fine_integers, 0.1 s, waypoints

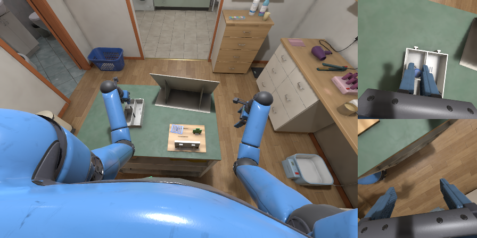R 578 -253 116, 13 9 -99, 98 -18 11, 94. L 569 475 117, 41 8 -91, 21 -98 1, 17. Base. Camera 97 15 790, 51 11 -85, 22 -98 0
57775,-25334,11558,23943,19997,2455,9400,56864,47496,11681,-30110,-3280,-6639,1673,0,0,0

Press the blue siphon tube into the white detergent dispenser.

57757,-25369,11560,23943,19997,2459,9400,57012,47960,10505,-29998,-3817,-6596,0,2,-1,-3
